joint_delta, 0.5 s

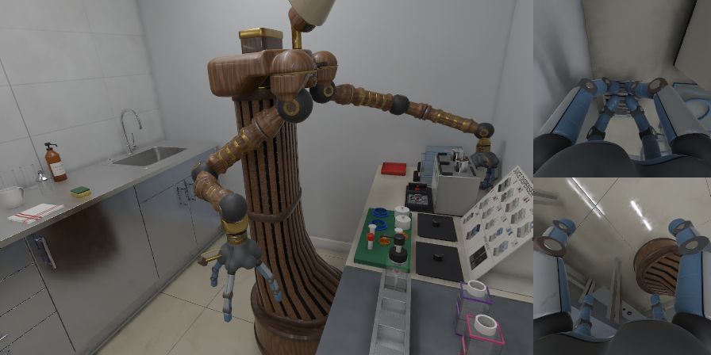R joints -6 -58 71 130 54 -97 -131, 2 -616 57, 0 0 -100, 0 100 0, 195, tips 0 -110 179, 109 0 179, 0 109 179, -109 0 179. L joints 41 76 -102 51 -95 65 -124, 856 449 24, 11 0 -99, -72 -68 -8, 20, tips 0 19 178, 21 0 179, 0 -20 179, -20 0 179. Torso joints 362. Base. Camera 383 -1243 695, -37 86 -36, 93 36 -9

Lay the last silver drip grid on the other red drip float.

R500500500501500499501500t500500500i500500500m500500500r500500500 L500499499499499499500490t500498501i490500500m500507500r505500500 B500500500
